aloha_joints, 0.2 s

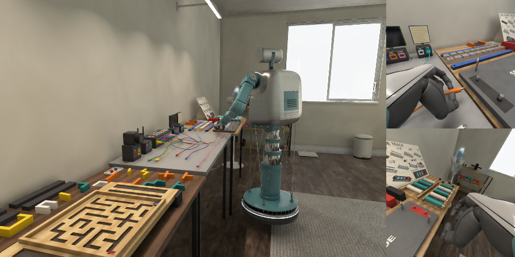R joints 32 24 -24 115 2 -98 82, 541 -235 188, 33 27 -90, 64 -77 0, 9, tips 18 30 106, 18 64 108, 6 43 74. L joints -33 47 -8 125 -9 -32 104, 341 283 32, 36 -52 -78, -83 -56 0, 0, tips 18 -35 106, 21 -56 108, 6 -45 63. Torso joints 352. Base. Camera -1329 1683 436, 82 -55 -18, -56 -83 0
[-0.574, 0.817, -0.139, 2.184, -0.157, -0.567, 1.815, 0.00, 0.018, -0.035, 0.106, 0.021, -0.056, 0.108, 0.006, -0.045, 0.063, 0.555, 0.412, -0.412, 2.011, 0.035, -1.708, 1.436, 0.09, 0.018, 0.030, 0.106, 0.018, 0.064, 0.108, 0.006, 0.043, 0.074, 0.352, 0.000, 0.000, 0.000]

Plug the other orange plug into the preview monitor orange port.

[-0.606, 0.781, -0.088, 2.206, -0.170, -0.567, 1.840, 0.00, 0.019, -0.044, 0.101, 0.021, -0.046, 0.102, 0.006, -0.045, 0.063, 0.555, 0.413, -0.412, 2.011, 0.036, -1.708, 1.436, 0.09, 0.018, 0.030, 0.106, 0.018, 0.064, 0.108, 0.006, 0.043, 0.074, 0.352, 0.000, 0.000, 0.000]
